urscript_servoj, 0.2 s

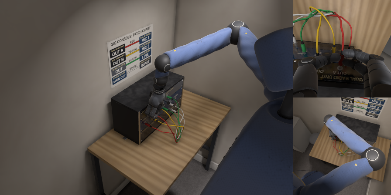R joints 104 30 -109 113 -72 1 63, 719 -75 968, 11 3 -99, -33 94 -1, 4, tips 0 -15 159, 15 11 159, -15 12 160. Torso joints 714. Base. Camera -123 597 1861, 66 -48 -58, -59 -81 1
servoj([1.8219, 0.5181, -1.8966, 1.9650, -1.2573, 0.0129, 1.0969])
rq_move(249)
set_thumb([0.000, -0.015, 0.159])
set_index([0.015, 0.011, 0.159])
set_middle([-0.015, 0.012, 0.160])
set_torso([0.714])
set_base([0.000, 0.000, 0.0000])

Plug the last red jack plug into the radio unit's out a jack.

servoj([1.8195, 0.5108, -1.8960, 1.9460, -1.2569, 0.0163, 1.0859])
rq_move(255)
set_thumb([0.000, 0.004, 0.146])
set_index([0.015, -0.004, 0.151])
set_middle([-0.015, -0.005, 0.151])
